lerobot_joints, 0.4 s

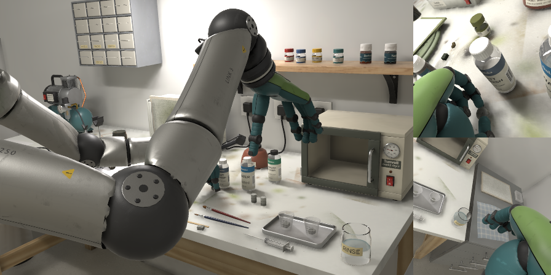R joints 71 16 -52 89 48 -88 29, 620 0 321, 0 0 -100, 90 45 0, 96, tips 15 -12 123, 21 106 124, 4 106 125, -13 107 122, -28 104 102. L joints 35 32 -17 57 -3 -86 99, 588 558 12, 13 3 -99, 16 -99 -1, 5, tips 18 -32 107, 19 -60 108, 6 -43 65, -10 -41 58, -22 -41 52. Camera 385 -725 548, 14 95 -27, 98 -16 -6
{"right_j1.pos": 70.6, "right_j2.pos": 15.7, "right_j3.pos": -52.4, "right_j4.pos": 88.8, "right_j5.pos": 47.9, "right_j6.pos": -88.1, "right_j7.pos": 29.4, "right_grip.pos": 100, "right_thumb_x.pos": 14.9, "right_thumb_y.pos": -12.0, "right_thumb_z.pos": 123.1, "right_index_x.pos": 21.1, "right_index_y.pos": 105.6, "right_index_z.pos": 124.2, "right_middle_x.pos": 3.9, "right_middle_y.pos": 106.3, "right_middle_z.pos": 125.3, "right_ring_x.pos": -12.6, "right_ring_y.pos": 106.7, "right_ring_z.pos": 121.6, "right_little_x.pos": -28.2, "right_little_y.pos": 104.3, "right_little_z.pos": 102.2, "left_j1.pos": 35.0, "left_j2.pos": 32.1, "left_j3.pos": -16.6, "left_j4.pos": 57.0, "left_j5.pos": -2.8, "left_j6.pos": -85.6, "left_j7.pos": 98.9, "left_grip.pos": 5, "left_thumb_x.pos": 18.0, "left_thumb_y.pos": -31.6, "left_thumb_z.pos": 106.7, "left_index_x.pos": 18.7, "left_index_y.pos": -60.2, "left_index_z.pos": 108.2, "left_middle_x.pos": 6.2, "left_middle_y.pos": -43.3, "left_middle_z.pos": 65.4, "left_ring_x.pos": -9.6, "left_ring_y.pos": -40.7, "left_ring_z.pos": 58.3, "left_little_x.pos": -21.5, "left_little_y.pos": -40.6, "left_little_z.pos": 52.4}

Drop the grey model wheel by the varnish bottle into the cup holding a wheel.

{"right_j1.pos": 70.6, "right_j2.pos": 15.7, "right_j3.pos": -52.4, "right_j4.pos": 88.8, "right_j5.pos": 47.9, "right_j6.pos": -88.0, "right_j7.pos": 29.3, "right_grip.pos": 100, "right_thumb_x.pos": 14.9, "right_thumb_y.pos": -12.0, "right_thumb_z.pos": 123.1, "right_index_x.pos": 21.1, "right_index_y.pos": 105.6, "right_index_z.pos": 124.3, "right_middle_x.pos": 3.9, "right_middle_y.pos": 106.3, "right_middle_z.pos": 125.3, "right_ring_x.pos": -12.6, "right_ring_y.pos": 106.7, "right_ring_z.pos": 121.6, "right_little_x.pos": -28.2, "right_little_y.pos": 104.3, "right_little_z.pos": 102.2, "left_j1.pos": 37.0, "left_j2.pos": 35.2, "left_j3.pos": -17.7, "left_j4.pos": 68.6, "left_j5.pos": 0.4, "left_j6.pos": -95.1, "left_j7.pos": 92.4, "left_grip.pos": 0, "left_thumb_x.pos": 18.0, "left_thumb_y.pos": -33.6, "left_thumb_z.pos": 105.3, "left_index_x.pos": 19.3, "left_index_y.pos": -55.4, "left_index_z.pos": 106.0, "left_middle_x.pos": 6.2, "left_middle_y.pos": -44.3, "left_middle_z.pos": 64.7, "left_ring_x.pos": -9.7, "left_ring_y.pos": -41.6, "left_ring_z.pos": 57.5, "left_little_x.pos": -21.2, "left_little_y.pos": -40.6, "left_little_z.pos": 52.3}
